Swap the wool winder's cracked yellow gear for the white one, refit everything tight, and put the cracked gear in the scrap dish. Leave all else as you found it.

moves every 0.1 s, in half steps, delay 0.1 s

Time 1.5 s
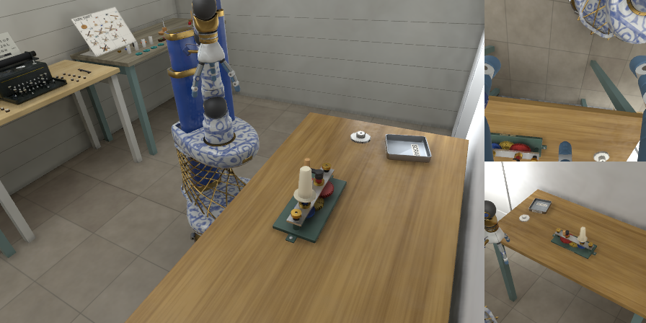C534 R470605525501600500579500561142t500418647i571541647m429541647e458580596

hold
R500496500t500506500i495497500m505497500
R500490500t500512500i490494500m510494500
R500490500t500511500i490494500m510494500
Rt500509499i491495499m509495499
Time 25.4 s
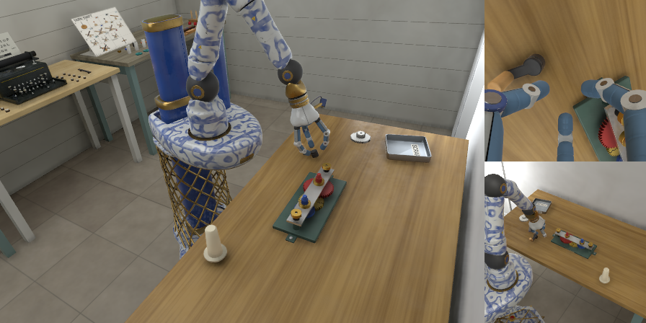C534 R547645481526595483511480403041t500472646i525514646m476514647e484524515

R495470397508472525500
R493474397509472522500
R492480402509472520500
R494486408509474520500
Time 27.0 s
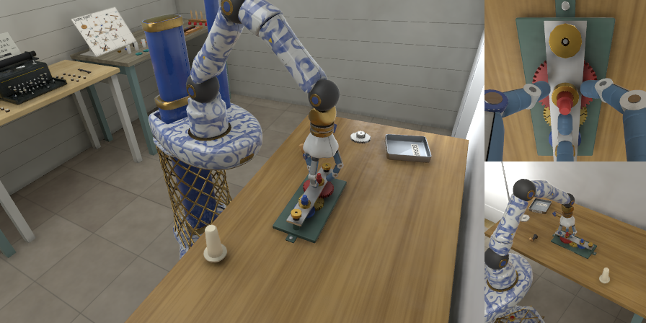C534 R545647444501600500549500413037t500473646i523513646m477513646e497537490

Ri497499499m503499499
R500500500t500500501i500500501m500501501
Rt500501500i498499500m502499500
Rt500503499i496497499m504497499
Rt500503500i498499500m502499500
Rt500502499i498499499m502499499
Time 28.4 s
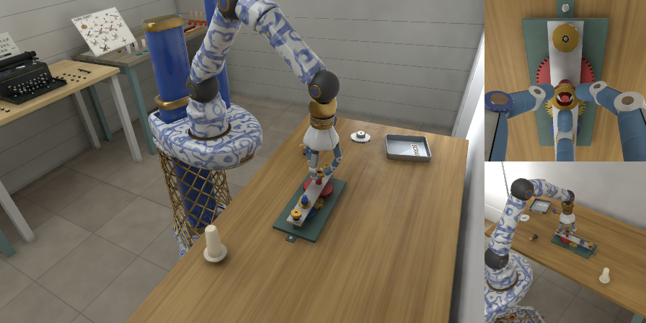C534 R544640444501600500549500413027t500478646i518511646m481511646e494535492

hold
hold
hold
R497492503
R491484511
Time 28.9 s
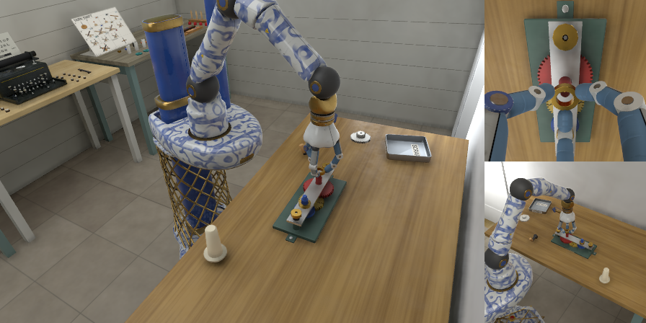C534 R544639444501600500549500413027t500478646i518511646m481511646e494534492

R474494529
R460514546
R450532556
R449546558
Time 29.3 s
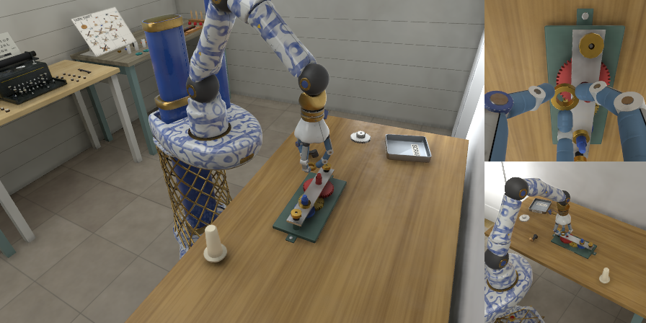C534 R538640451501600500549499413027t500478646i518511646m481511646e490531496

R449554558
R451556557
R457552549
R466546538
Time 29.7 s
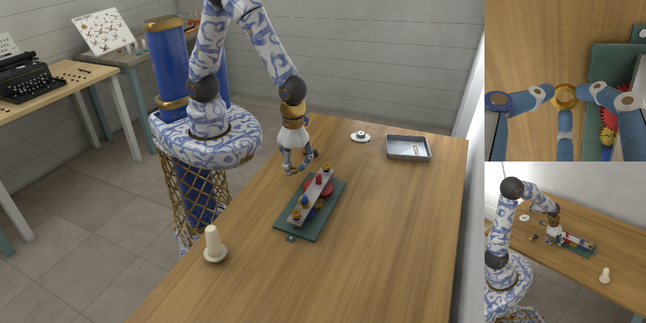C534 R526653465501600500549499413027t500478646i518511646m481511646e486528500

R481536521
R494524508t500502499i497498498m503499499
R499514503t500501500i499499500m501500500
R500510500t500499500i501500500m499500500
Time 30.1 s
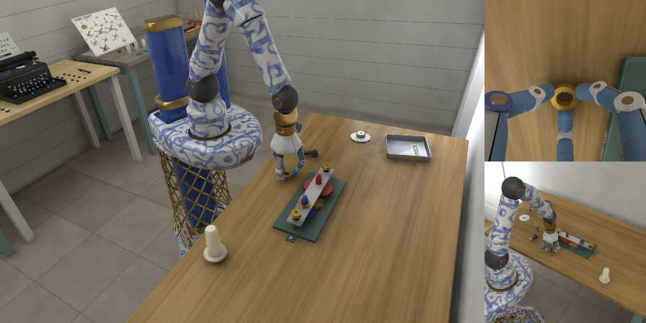C534 R524658467501600500549500413027t500478646i518511646m481511646e488529499

Rt500499500i501501500m499500500
Rt500498500i502501500m498501500
Rt500497500i502502500m498501500
Rt500496500i504502500m497502500
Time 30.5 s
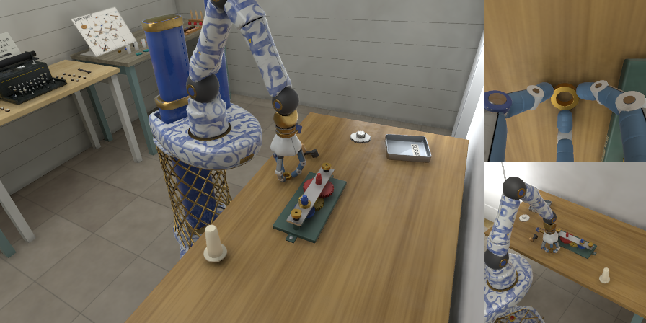C534 R524659467501600500549500413031t500476646i520512646m480512646e489530498

Rm497502500
R500498500t500498500i503502500
R500490500m498501500
R499480496500502500500
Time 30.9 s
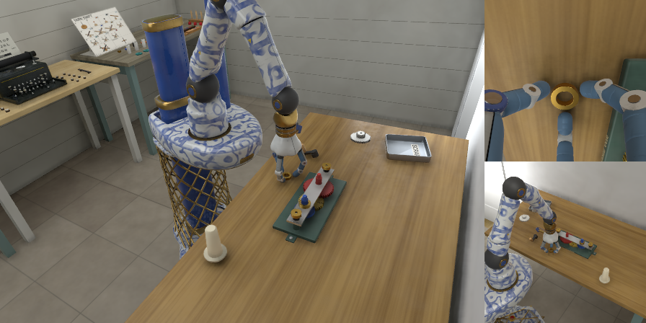C534 R524659467501600500549500413039t500472646i524514646m477513646e489530498

R503466476500514500500
R508458451500530500500t500499500
R510454432500544500500
R513454420501554502500
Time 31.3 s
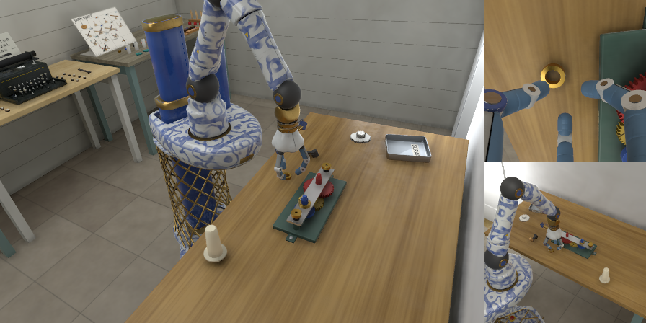C534 R525651460501600500535500406040t500472646i524514646m476514646e486529500

R513456414501558502500
R513458410498558501500
R513462408498558501500
R513466410498560501500
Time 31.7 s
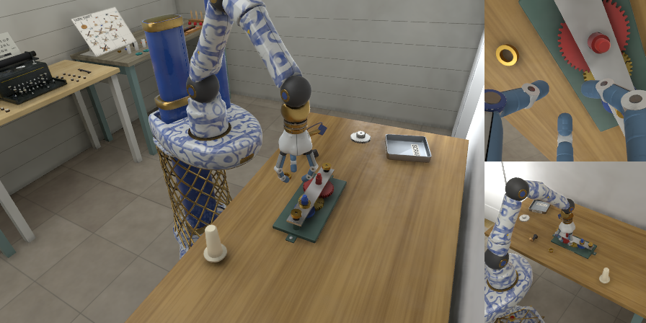C534 R528642442500600500493500400041t500471646i524514646m476514646e489531496

R513474414498558501500
R512484425497550499500
R508498445499536498500
R504508467500520500500
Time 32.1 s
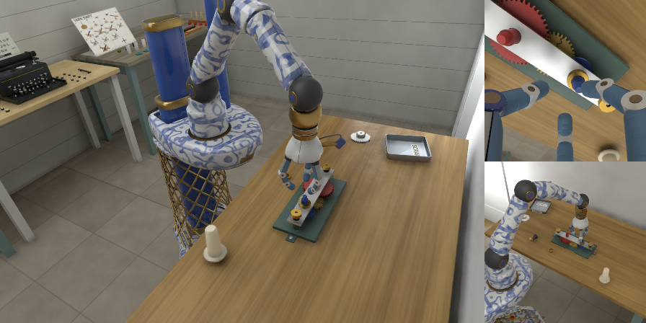C534 R531637424500600500454500411041t500471646i524514646m476514646e494537488

R502508487498508501500
hold
hold
hold
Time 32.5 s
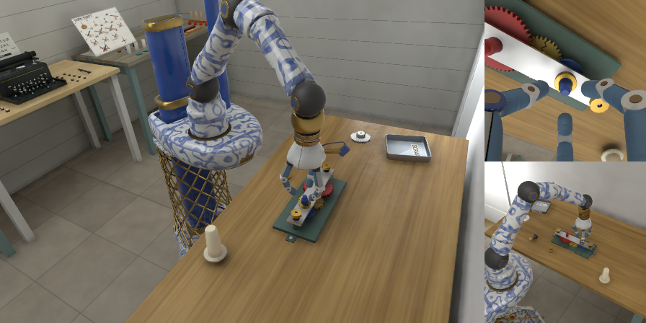C534 R531638422500600500449500414041t500471646i524514646m476514646e496540485

R500514500
R502528499
R502538499
R500540500t500502500i499499500m501499500
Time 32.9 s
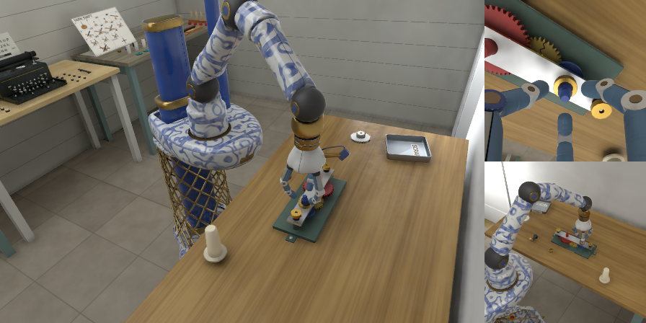C534 R531642422500600500449500414041t500471646i524514646m476514646e497541485

R500530500t500504500i497498500m503498500
R500514500t500502500i499499500m501500500
Rt500503499i496498499m504498499
R498502501t500501500i499499500m501500500
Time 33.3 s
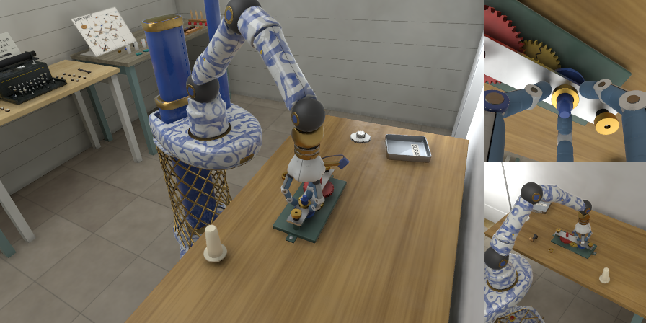C534 R531648421500600500449500414036t500474646i523513646m477513646e499543483

Rt500501500i498499500m502499500
R500500500t500503499i496498499m504498499
Rt500503501i497498501m503499501
Rt500501500i499499500m501499500
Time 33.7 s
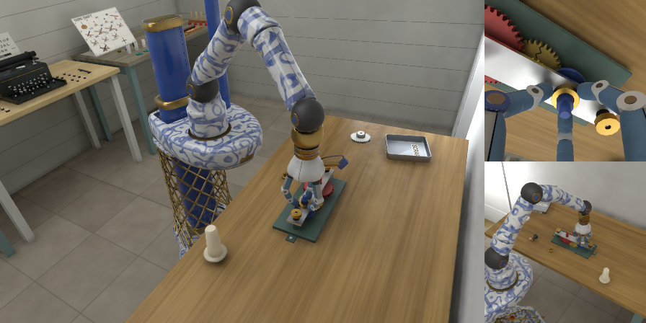C534 R531648422500600500449500414030t500477646i519511646m480511646e499543483

R500498500t500502499i497498498m503498498
R500494500
R500488500t500504499i495498499m505497499
R500476500
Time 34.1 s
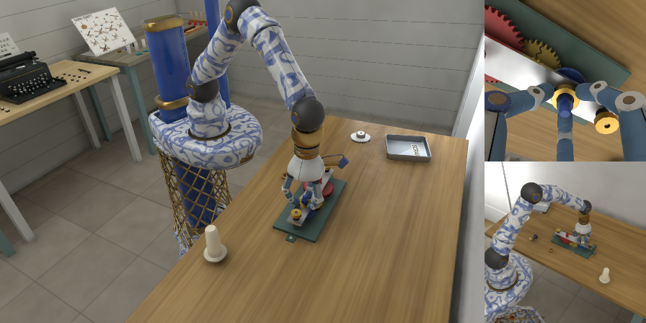C534 R531647422500600500449500414028t500477646i519510645m481511645e499543483

R500466500
R500464500
R500468500i496497498m505498498
R500480500
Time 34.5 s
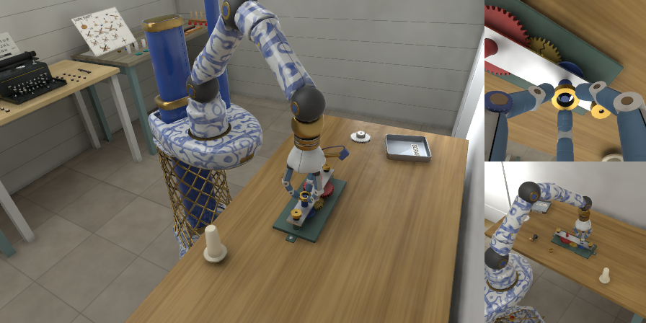C534 R531640422500600500449500414027t500478646i518511646m481511646e497540485

hold
hold
hold
R494490502500504500500
R485484505500512500500
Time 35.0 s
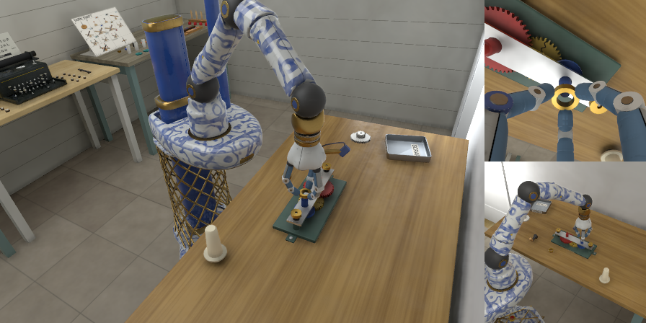C534 R531639422500600500449500414027t500478646i518510646m482511646e496540485

R464496513500530500500
R443514520500548500500
R429532522500560500500
R426546524500564500500
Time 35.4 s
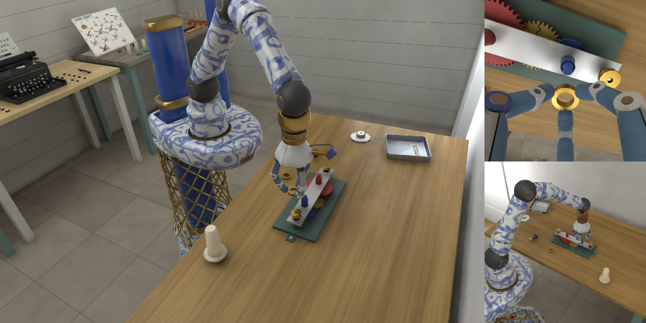C534 R522639424501600500428500431027t500478646i519510646m482511646e494536488

R426554525500562500500
R430556524501558502500
R440554521501552502500i495499498m504497498
R450548516500542500500
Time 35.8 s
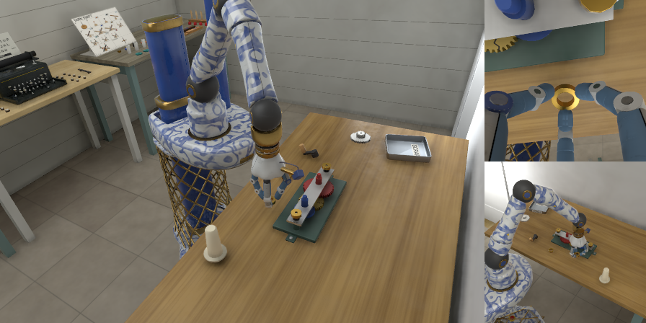C534 R507651429500600500405500469027t500478646i518510646m482511646e492535489

R471536509500524500500
R490522503t500503499i497499498m503498498
R501514502t500501500i499499500m501499500
R500510500t500499500i501500500m500501500
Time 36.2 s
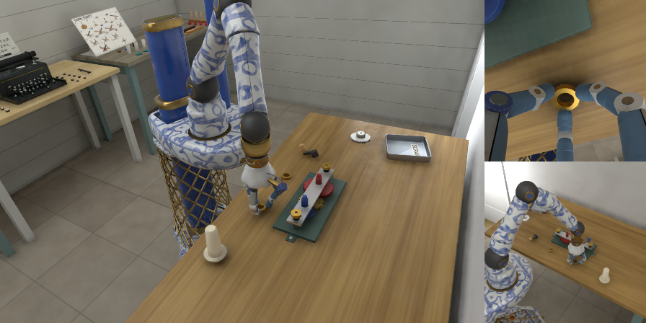C534 R502658431501600500401501484027t500478646i518511646m481510646e492537486

Rt500498500i501500500m499501500
Rt500498500i502501500m499501500
Rt500497500i502501500m498501500
Rt500497500i504502500m496502500
R500500500t500497500i504502500m496502500
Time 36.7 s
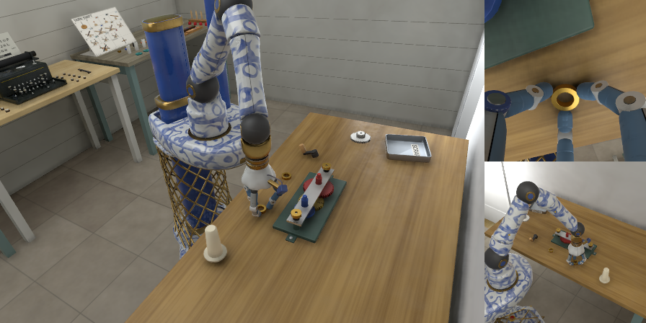C534 R502659431500600500401500484033t500475646i521512646m479512646e493538486

R500498500m497502500
R500490500
R504478499500504500500t500499500
R515462487500526500500
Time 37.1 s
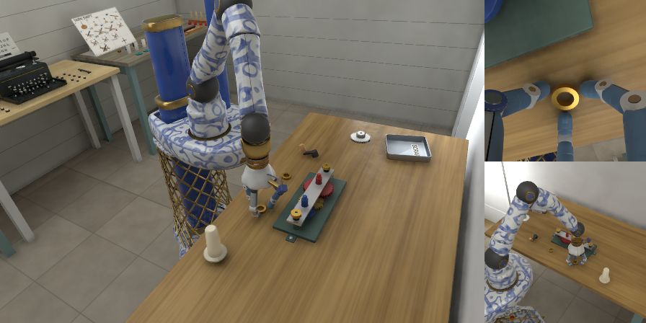C534 R502659431500600500401500484040t500472646i524514646m476514646e492537486

R530446469500552500500t500502500i498499500m502499500
R542438455500574500500t500503499i497498499m504498499
R551438450500588500500t500501500i499500500m502499500
R556442446500594500500t500502499i498499499m503498499
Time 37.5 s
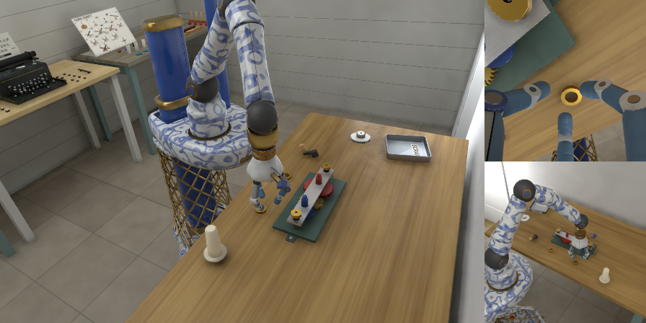C534 R507648425501600500402501518037t500474646i523513646m477513646e495537489

R556450445500594500500t500503500i496498499m504497499
R555468447500592500500t500499500i500500501m501500500
R549488451498586501500t500502500i497498500m504498499
R533510466498558501500t500499501i502501501m497502501
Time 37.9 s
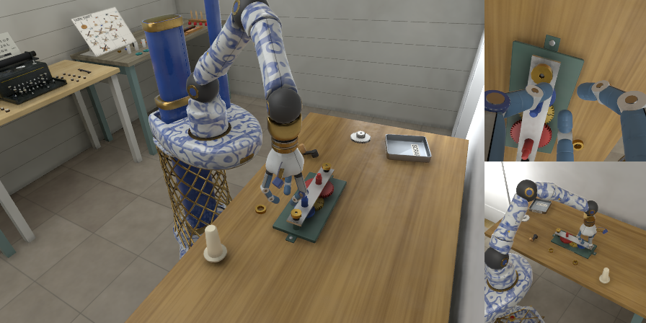C534 R519637414501600500436500577031t500475646i520512645m480511646e505544487

R516520484500528500500t500499501
R503516495
hold
hold
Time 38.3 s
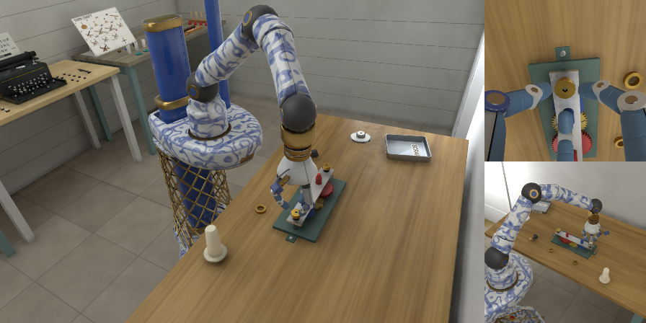C534 R524640410500600500460500592035t500474647i522513646m478513646e510550484

hold
R500508500
R499518498
R499524498
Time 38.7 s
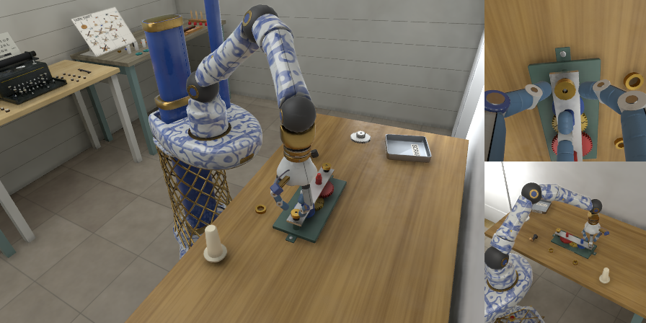C534 R524641410500600500459500591035t500474647i522513646m478513646e510550484

R500524500t500503500i498499500m502499500
R500518500t500504499i496498499m504498499
R500512500t500513495i484491493m516491493
Rt500502499i498499499m502499499
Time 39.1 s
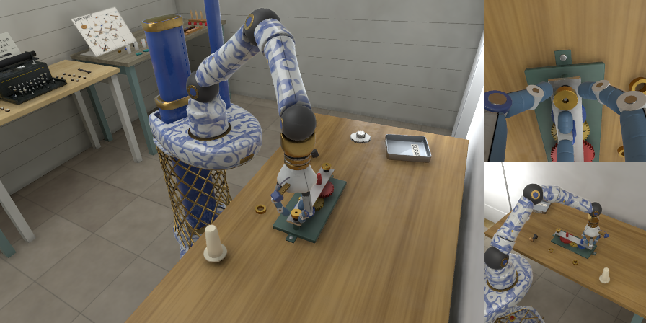C534 R524646409500600500459500591031t500477646i520512646m479512646e511552483

Rt500509497i489493495m511493495
Rt500512495i485491492m516491492
Rt500520489i474485483m526486483
R500500500500498500500t500524486i470483478m530484478
R500500500500484500500i470483477
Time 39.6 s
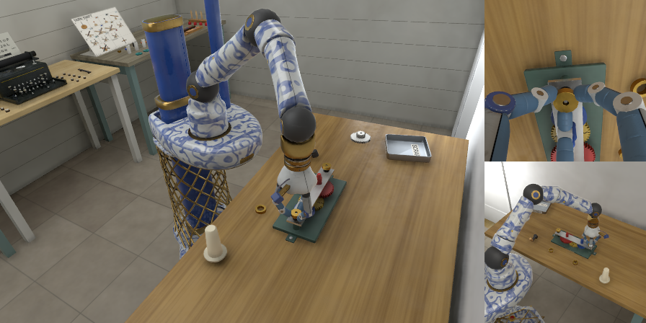C534 R524646409500600500459500591021t500482645i516509644m484509644e511552483

R498500501500466500500
R498500501500448500500i470482477
R500500500500434500500
R500500500500426500500
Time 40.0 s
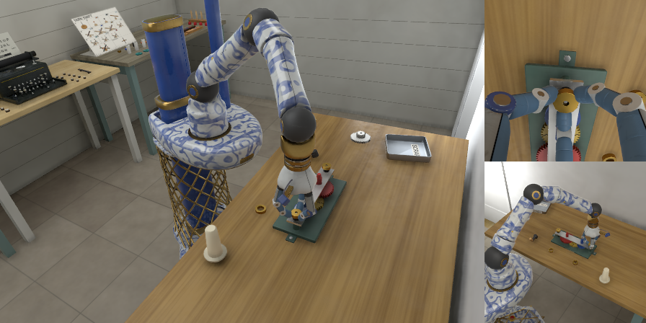C534 R524646409500600500439500580020t500483644i515510644m484508644e509551482

R500500500499422498500m531487478
R499500498500422500500
R499500498500422500500
R499500498500420500500
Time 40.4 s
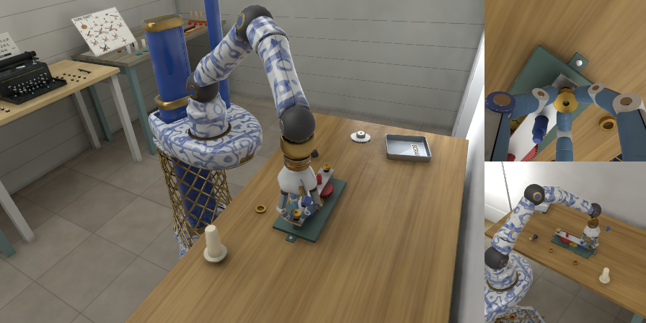C534 R524646409500600500404500528020t500483644i515510644m484508644e504549480

R499500498500426500500
R499500498500454500500
Ri471481478m531487478
hold
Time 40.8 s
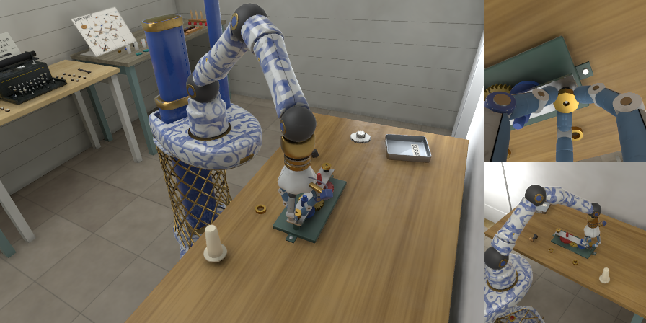C534 R524646410500600500401500486020t500483644i515510644m484508644e502548479

hold
R499500498500478500500t500519490i475483483m528490483
R499500498500450500500t500516492i478485486m525492486
R499500498502422499500t500514493i480487488m522493488
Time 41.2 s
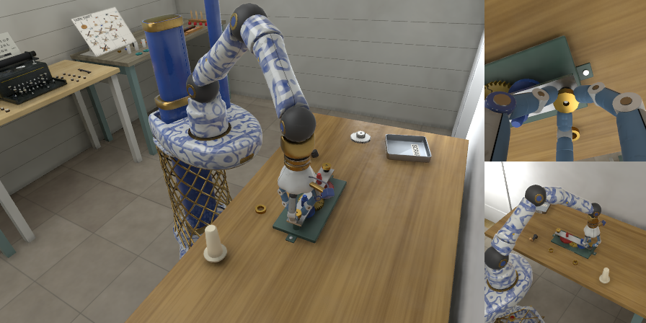C534 R524646410500600500402500478020t500483644i516510644m484509644e501548479

R499500498502402499500t500513493i481488488m520494489
R501500497500390500500t500512494i482489489m519494490
R501500497500388500500i483489490m518495491
R501500497500388500500t500511495i484490491
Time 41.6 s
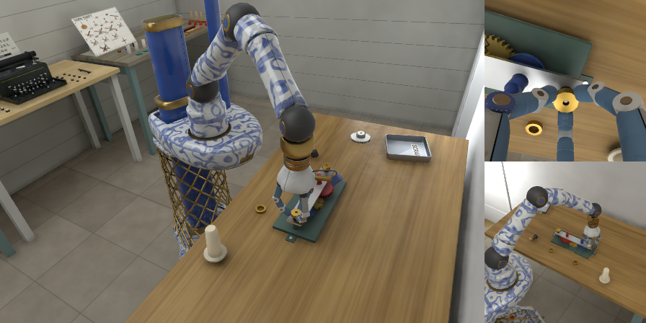C534 R524646410500600500438500422021t500482645i516509645m484509644e497546476

R501500497501388497500m517496491
R501500497501388497500m517496492
R504502499500388500500t500511495i484491491
R504502499500388500500m516496492
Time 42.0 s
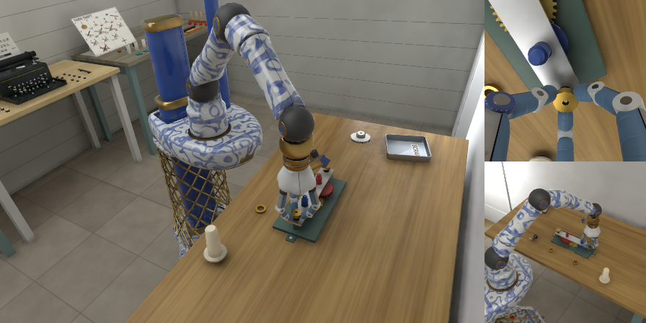C534 R524646409501600500526500403021t500482645i517509645m484509644e490545473

R502500499500388500500
R502500499500390500500
R504500499500388500500
R504500501500388500500
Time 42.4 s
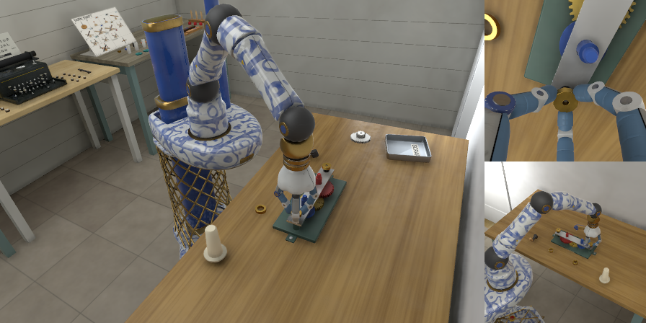C534 R524646409500600500589500454021t500482645i517509645m484509644e485546470

R503502501500388500500
R503502501500388500500
R503500501502388499500
R503500501502388499500
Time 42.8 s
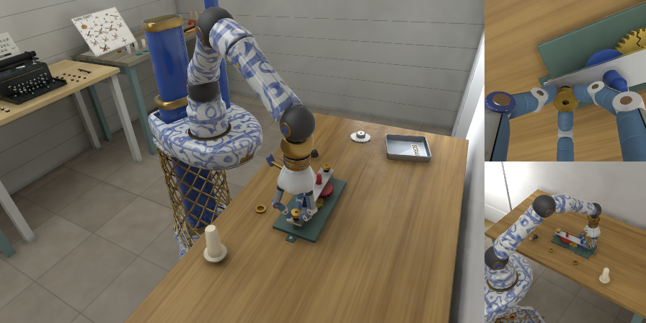C534 R524646409500600499597500525021t500482645i517509645m485509644e481546467

R503500501500388500500
R503500501500390500500
R503500501500390500500i483492491m515496493
R500500500499388498500
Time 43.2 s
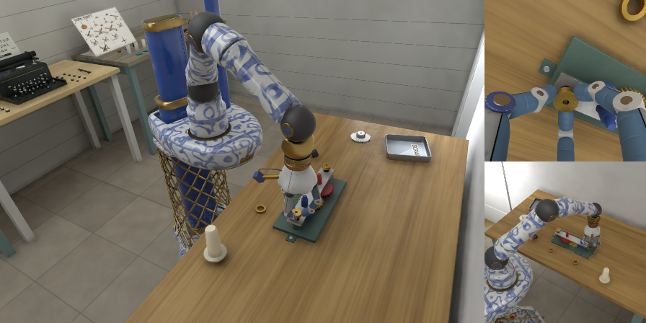C534 R524646409500600500547500588021t500482645i517509645m485510644e476548464

R500500500499388498500
R500500500500388500500
R501500502500392500500t500507497i487494494m511496495
R502500499500412500500t500502499i495498498m504499498
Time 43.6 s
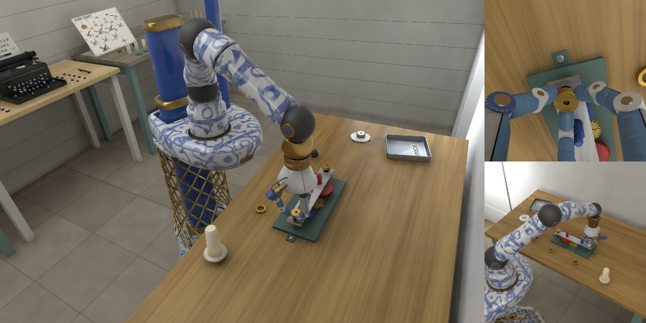C534 R524646409500600500466500594021t500482645i517510645m485510645e470550461

R500500500500436500500t500499500i500499500m499500500e465526475
R500500500500466500500t500498500i501500500m499500500
Rt500498500i501500500m499501500
Rt500498500
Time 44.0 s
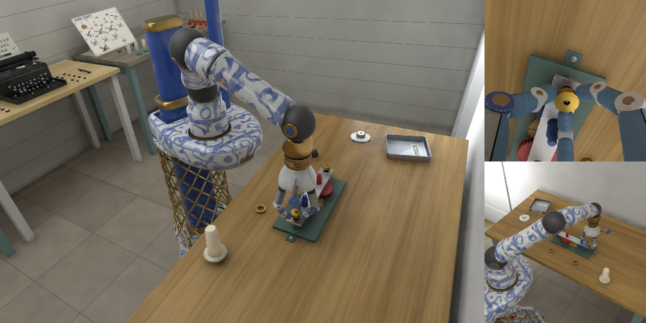C534 R524646409500600500425500566025t500480645i518511645m482510645e465554457

Ri501500500
R500500500499504498500i501499499
R500500500500524500500e497500499
R500500500500550500500
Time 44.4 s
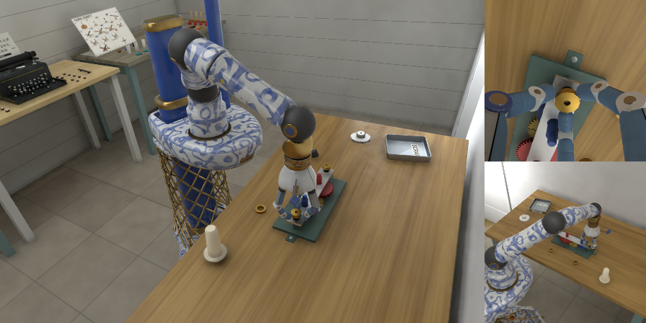C534 R524646409501600500426501567027t500479645i520511645m482511645e465554457

R500498500500580500500i499500500
R500494500500604500500
R500490500500616500500
R500490500502618499500
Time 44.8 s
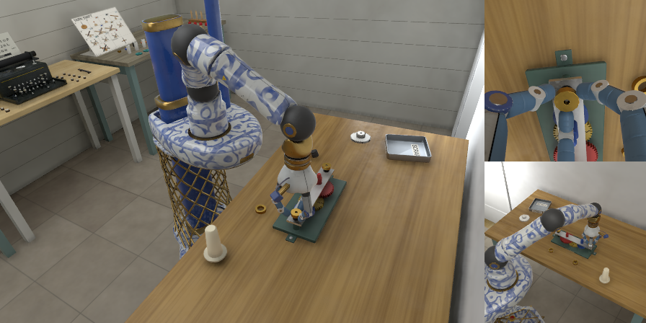C534 R524646409500600500472500596027t500479645i520511645m482511645e467552459

R500488500502616499500
R500488500500616500500
R500490500500616500500t500499500i500500501m499500500
R500494500500618500500t500497501i502501501m497501501
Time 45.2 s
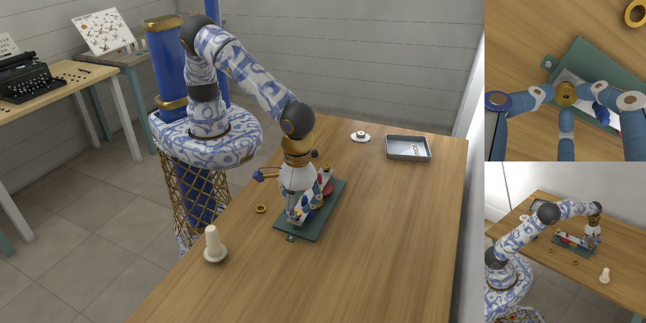C534 R524643409501600500555500583027t500479645i519511645m482511645e472548463

R498498501501616502500
R500498500501616502500t500497501i502501501m497501501
R500498500500616500500
R500500500500618500500
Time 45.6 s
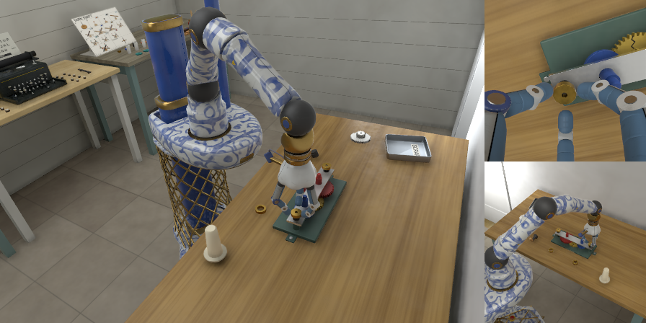C534 R524643409500600500599500511032t500476646i521512646m480512646e478545467

R500500500500618500500
R500498500500616500500
R498498501500616500500
R498500501500616500500
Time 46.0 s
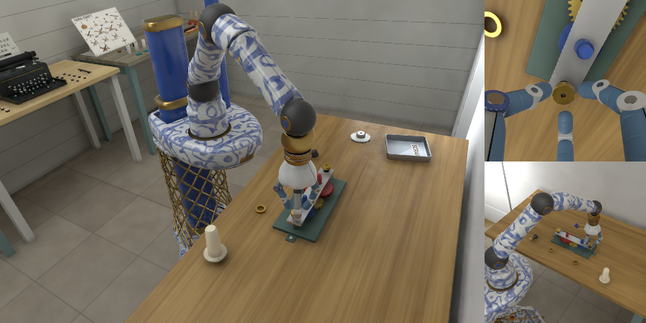C534 R524642409501600500572499431034t500475646i522512647m479512646e484544470

R500500500500616500500
R500500500500618500500
R500500500500616500500
R500500500500616500500
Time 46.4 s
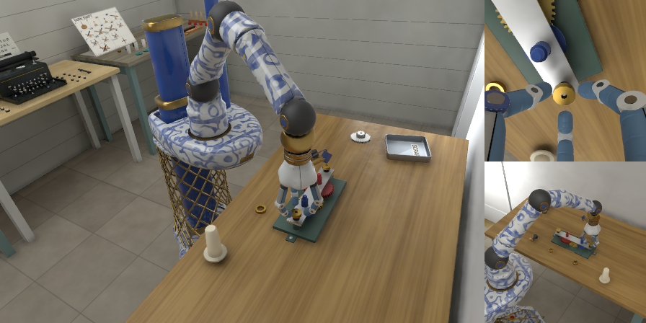C534 R524642409501600500493500400034t500475646i522512647m479512646e489544473

R500500500500618500500e518502511
R500500500500618500500
R498498501500616500500
R500498500500616500500
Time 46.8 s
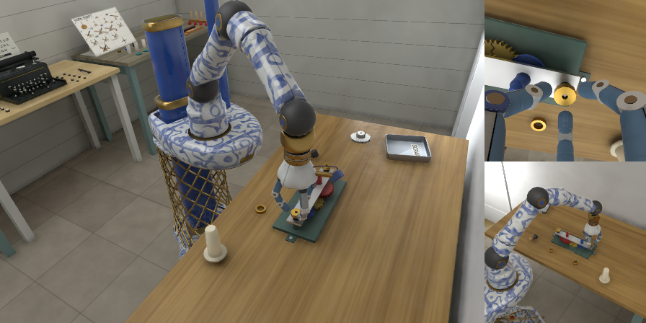C534 R524642409501600500419501442034t500475646i522512647m479512646e494545476

R500502500500616500500
R500504500501616502500
R500506500501616502500
R501510502498618501500
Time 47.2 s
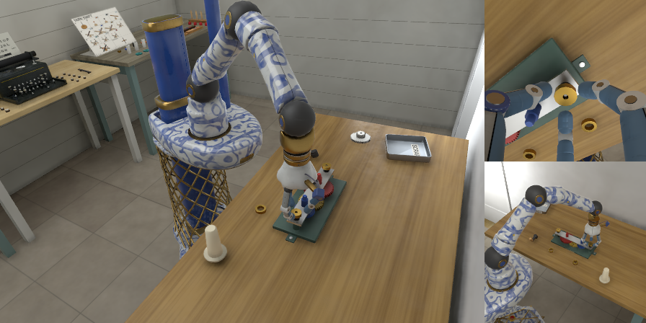C534 R524643409501600500403501524034t500475646i522512647m479512646e499546478

R498510501498618501500
R498510501500614500500t500502501i497499500m501499501
R498510501501592502500t500504501i495498500m503498501e545526517
R498506501501568502500t500505500i495497500m504498500e574548529
